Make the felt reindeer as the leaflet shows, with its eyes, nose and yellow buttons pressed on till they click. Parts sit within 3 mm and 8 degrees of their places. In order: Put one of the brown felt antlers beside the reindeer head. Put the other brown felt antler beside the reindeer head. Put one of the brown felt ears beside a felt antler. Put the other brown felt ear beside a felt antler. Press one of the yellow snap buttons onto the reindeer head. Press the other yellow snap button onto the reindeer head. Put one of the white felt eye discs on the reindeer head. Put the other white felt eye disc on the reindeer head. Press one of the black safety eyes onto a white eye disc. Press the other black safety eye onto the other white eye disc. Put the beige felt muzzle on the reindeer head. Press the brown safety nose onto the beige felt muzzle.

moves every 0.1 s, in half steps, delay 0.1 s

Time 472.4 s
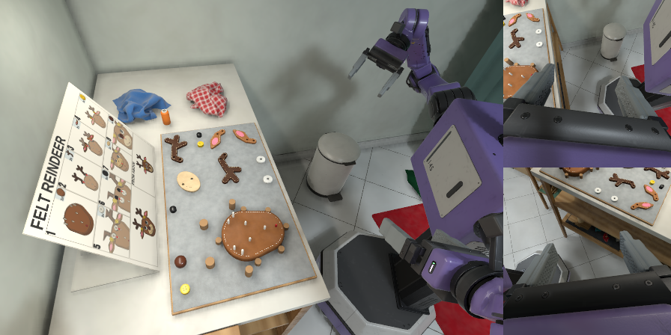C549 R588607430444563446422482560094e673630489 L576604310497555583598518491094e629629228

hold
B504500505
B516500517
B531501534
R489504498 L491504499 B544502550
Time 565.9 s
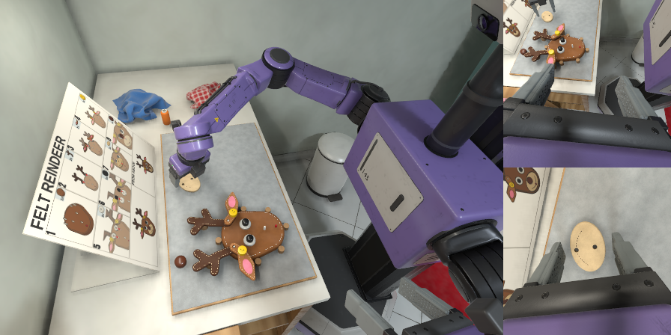C549 R459654375476594525572500569072e520596431 L552604284469555577595518525094e630629225

R499524497
R501518498
R500510500
hold
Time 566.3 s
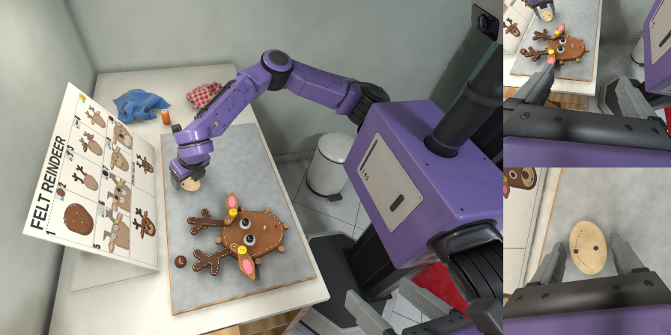C549 R459657375476594525571500570068e520598430 L552604283469555577595518525094e630629225

hold
R500500500500500500496
hold
R500500500500500500496
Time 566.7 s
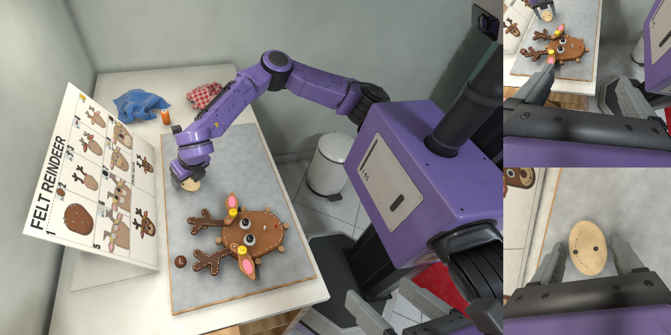C549 R459658375476594524571500570065e520598431 L552604283469555577595518525094e630629225

hold
R500500500500500500496
hold
R500500500500500500496
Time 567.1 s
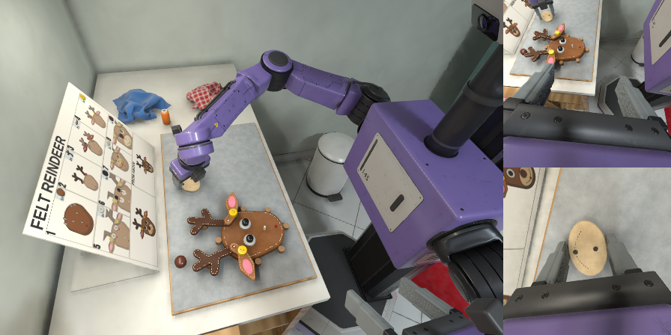C549 R459658375476594524571500570058e520598430 L552604283469555577595518525094e630629225

hold
hold
hold
R504476498500496500490
R510452495500488496500
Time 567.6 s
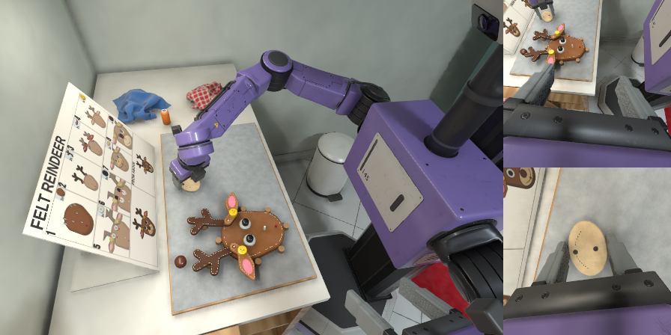C549 R459658375476594525571500570058e520598430 L552604283469555577595518525094e630629225

R525434485500470488500
R542432474500450481500
R555444463499434478500e510476511
R563460458497426477500
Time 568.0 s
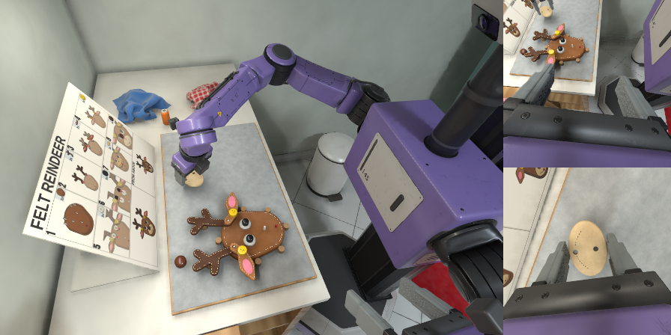C549 R463648372478595521558496581058e521593431 L552604283469555577595518525094e630629225

R565478458497422477500
R564488459496420479500
R565494458494418482500
R565498458493418484500
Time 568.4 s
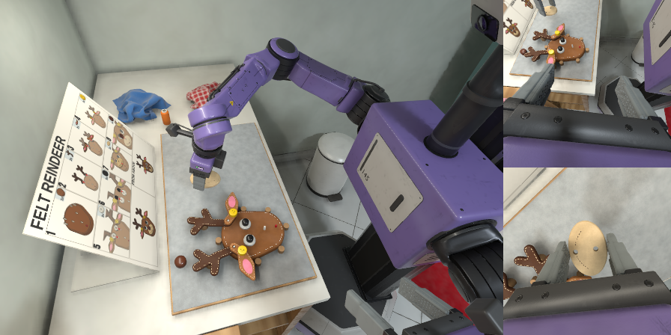C549 R474643364484598510513492599058e523591433 L552604283469555577595518525094e630629225

R565500458492420486500
R565500458491420488500
R564500457489420491500
R565500458485418493500
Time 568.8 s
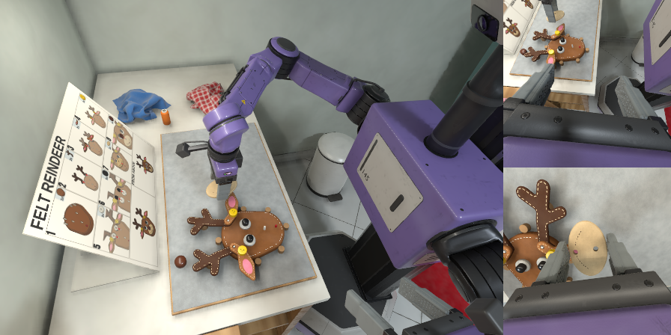C549 R486642356490600499462497592058e523591435 L552604283469555577595518525094e630629225

R565500458484418495500
R565500458483418497500
R564500457484420500500
R564500457482420503500
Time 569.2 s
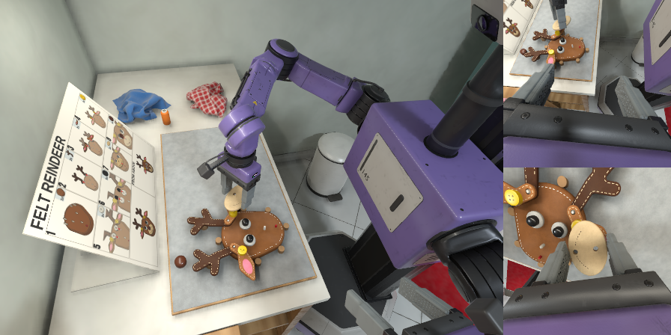C549 R498642348497599487421506560058e523593436 L552604284469555577595518525094e630629225

R565504458481420505500
R565504458480422506500
R562510460479426508500
R555514463479432508500e492530498
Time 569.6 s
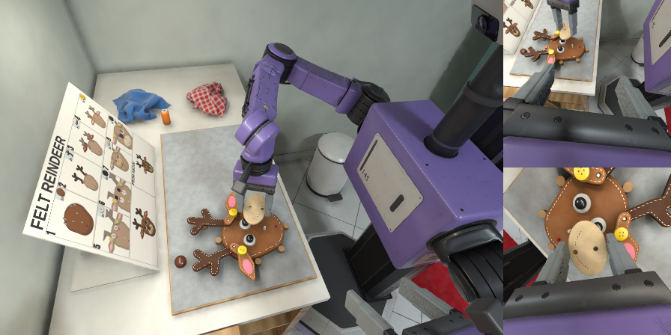C549 R510643340504597476401507513058e522596436 L552604283469555577595518525094e630629225

R543524472483448509500e493532500
R529528483487466506500
R515522490493482503500
R507510497
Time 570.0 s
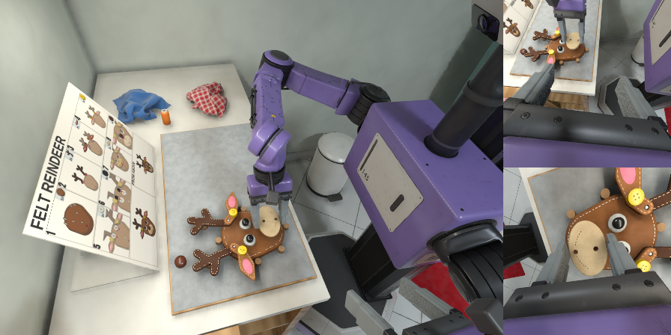C549 R518646334508594468403501477058e521601436 L552604283469555577595518525094e630629225

hold
hold
hold
R497504501500502500500
R498506499
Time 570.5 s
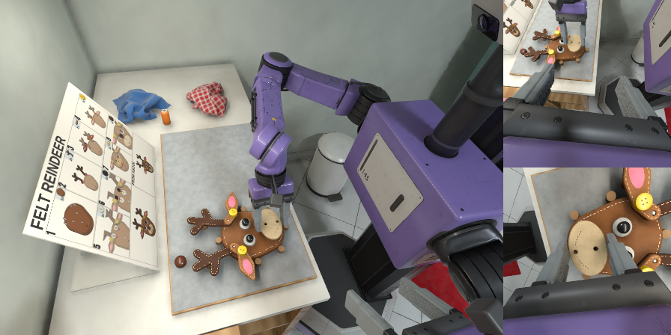C549 R519648334509594467403500474058e520601436 L552604283469555577595518525094e630629225

R498510499
R500510500
R500512500
R500512500
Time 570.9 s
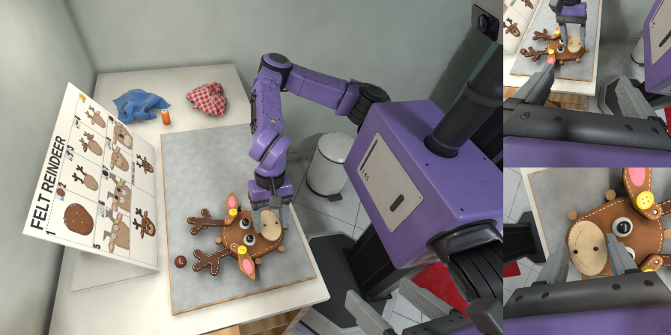C549 R518650334509594467403500475058e520602435 L552604283469555577595518525094e630629225

R500512500
R500512500
R500512500
R500512500
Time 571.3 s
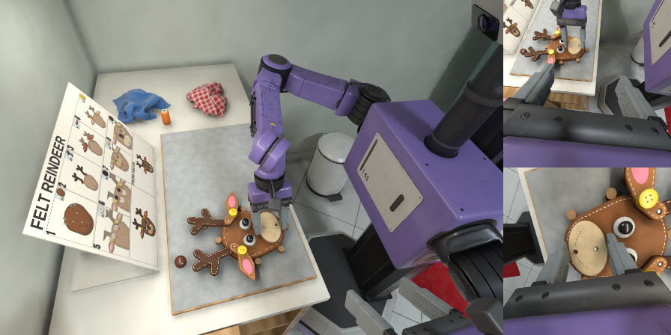C549 R518652333509594467403500475058e520603436 L552604283469555577595518525094e630629225

hold
hold
hold
R500500500500500500500
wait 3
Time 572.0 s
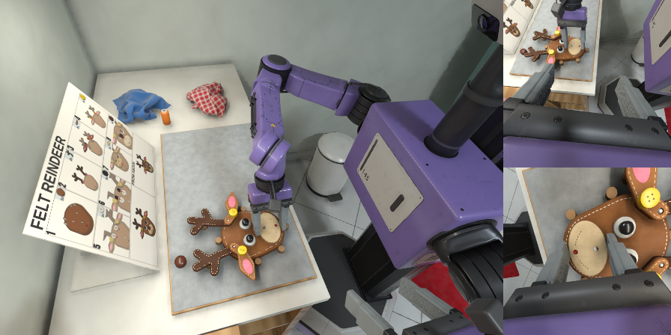C549 R518653333508594467403500475058e520604436 L552604283469555577595518525094e630629225

R500500500500500500510
R500500500500500500506
hold
hold
R500498500
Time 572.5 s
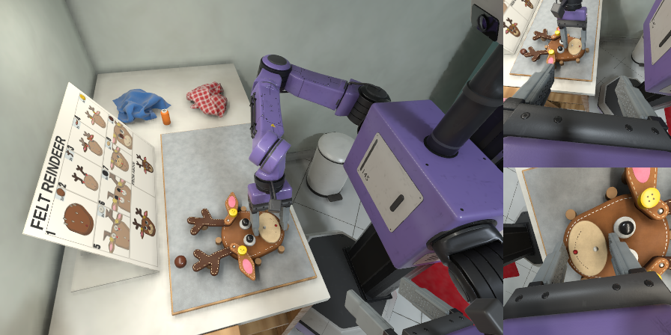C549 R518653333508594467403500475064e520604436 L552604283469555577595518525094e630629225

R500482500
R497462501501502498497
R475456492504520498500
R445462479508544498496
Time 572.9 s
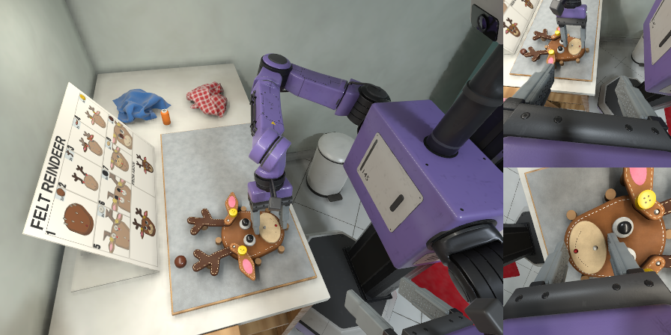C549 R518650333508594467403500475061e520602435 L552604283469555577595518525094e630629225

R419476467512564500500
R405488464511574502497
R400496460510578503500
R399498462507580504496
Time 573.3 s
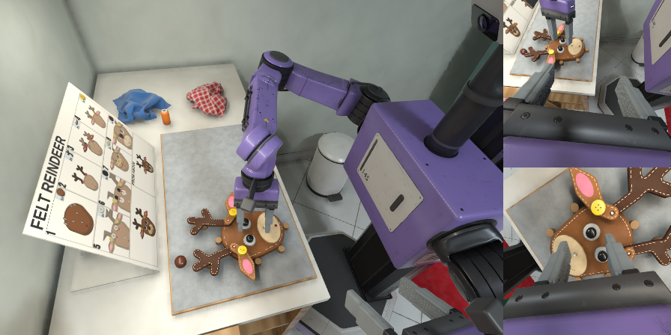C549 R506644329499596471400501509054e519597428 L552604283469555577595518525094e630629225

R397500461501580505500
R397502461499580506496
R397502461497580510500
R399506462494580510497
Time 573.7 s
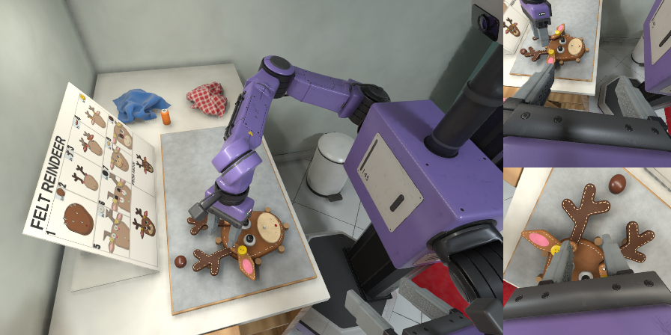C549 R487644322484596478417499556046e519595415 L552604283469555577595518525094e630629225

R403512463491576511500
R411522465490570513500
R429532474491554511500
R452538483492536509500
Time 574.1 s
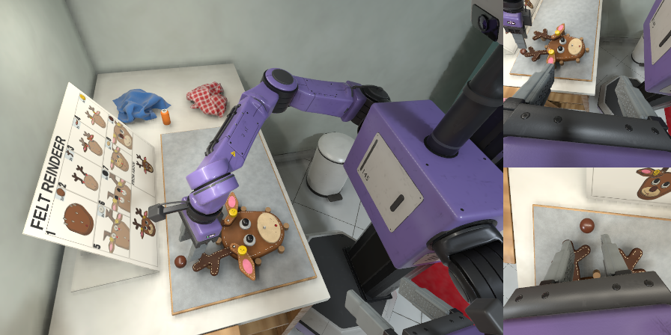C549 R469646316470594486453499588043e520597401 L552604283469555577595518525094e630629225

R475530492
R489516495498508503500
hold
R500502500
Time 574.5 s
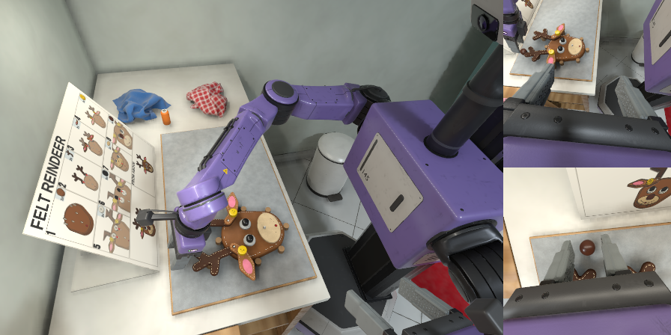C549 R463651314465593488468500595043e520600395 L552604283469555577595518525094e630629225

hold
R500502500500500500497
R501512498500498500500
R504528498
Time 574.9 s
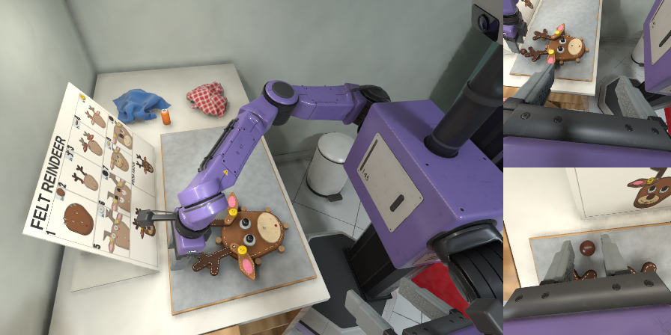C549 R463652313464593488468500595043e520600395 L552604283469555577595518525094e630629225

R504534498500498500497
R503530499
R500518500
hold
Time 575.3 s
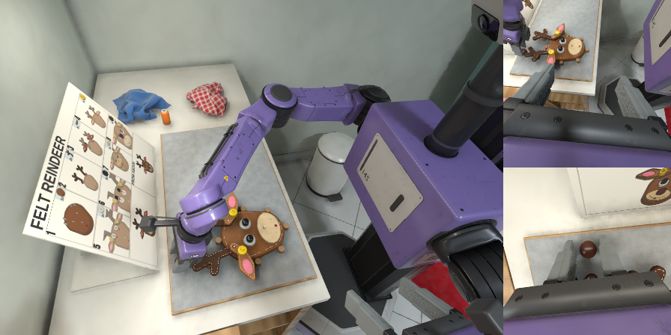C549 R463657313464593488467500594037e520603395 L552604283469555577595518525094e630629225

R500502500
R500500500500500500496
hold
R500500500500500500496
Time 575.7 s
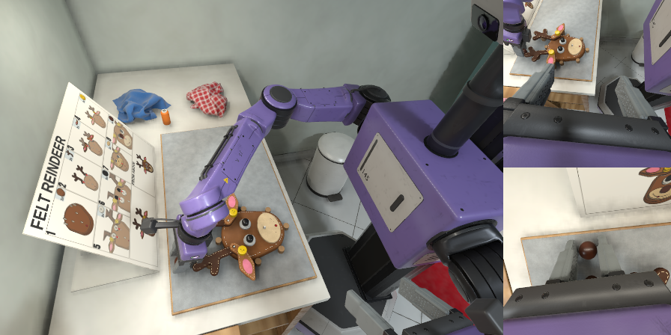C549 R463658313464593488467500594033e520603395 L552604283469555577595518525094e630629225

hold
R502500501500500500496
hold
hold
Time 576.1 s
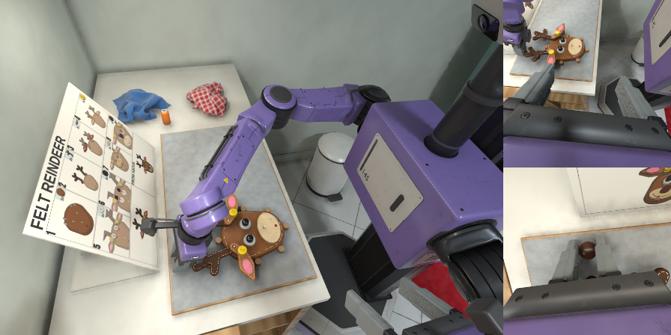C549 R463658313464593488467500594027e520603395 L552604283469555577595518525094e630629225

hold
R502478501500500500490
R507456504500498500490
R526434511500492500490
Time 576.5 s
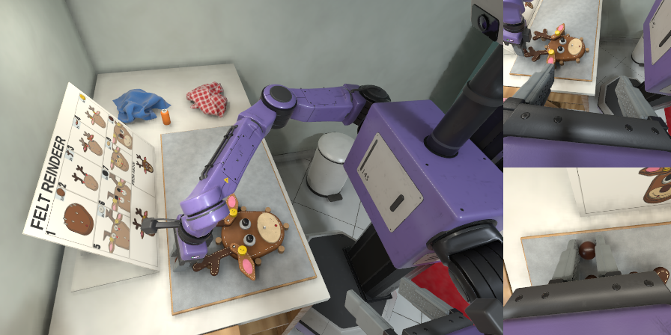C549 R463657313464593488467500594027e520603395 L552604283469555577595518525094e630629225

R550426521500486500500
R580436534501478498500
R601454545501472498500
R614476551502468497500e496484596
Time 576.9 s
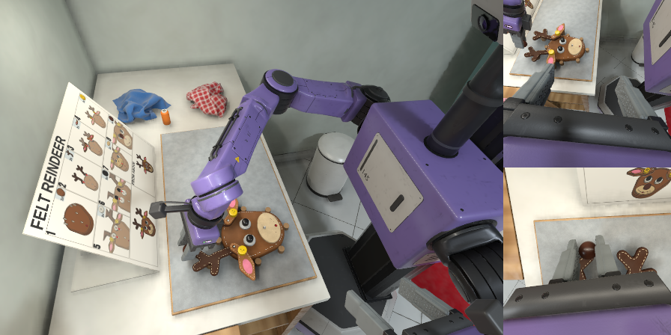C549 R471645316465592485460500592027e519595403 L552604283469555577595518525094e630629225

R621490552502466497500
R622500553502464497500
R621506552501466498500
R613512550498468499500
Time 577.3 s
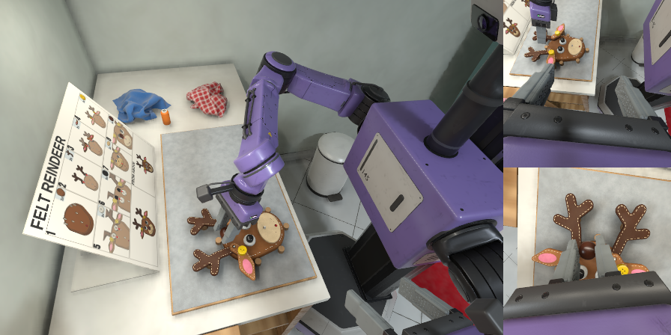C549 R493642325469593478442500581027e519593420 L552604283469555577595518525094e630630225

R600520544498472499500
R572528532501480498500
R545532518501486498500
R521526508
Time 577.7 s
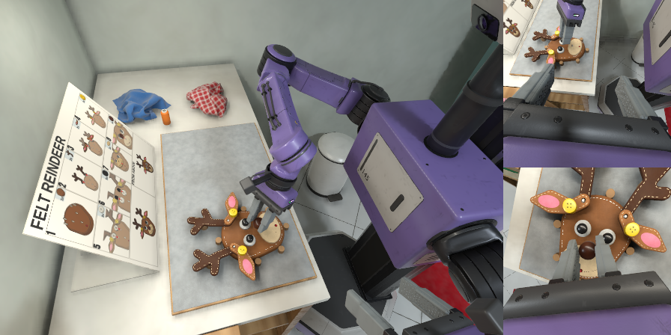C549 R511645332473592472428500570027e521594431 L552604284469555577595518525094e630630225

R508514502
hold
hold
hold
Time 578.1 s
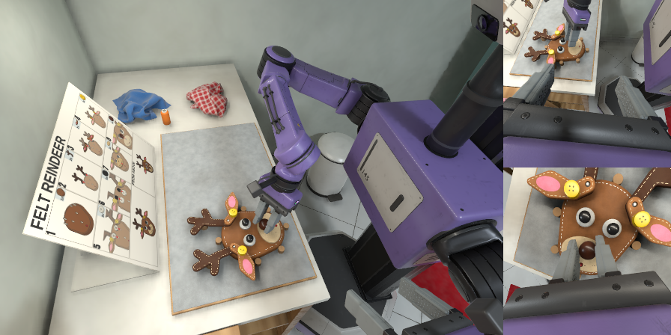C549 R514648333475593472426500568027e521596432 L552604283469555577595518525094e630629225

R503502499
hold
R503506499
R502510501
R500512500
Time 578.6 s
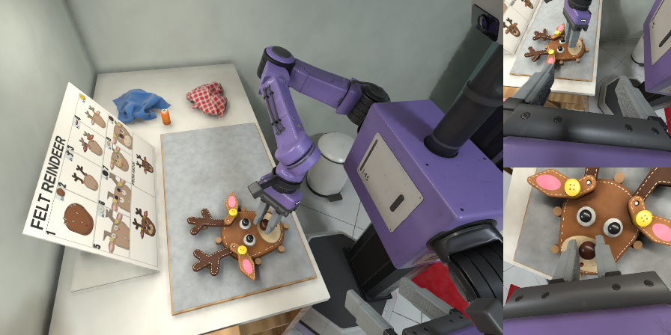C549 R514649333475593472426500568027e521596432 L552604283469555577595518525094e630629225

R500512500
R500512500
R502512501
R502514501
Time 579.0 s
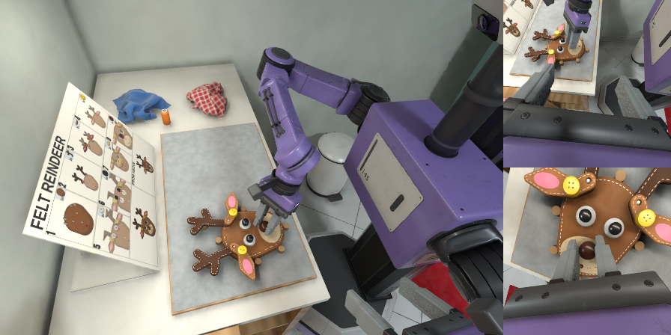C549 R514650333474592472426500568027e521597432 L552604284469555577595518525094e630629225

R502518501
R502524501
R500526500
R500528500
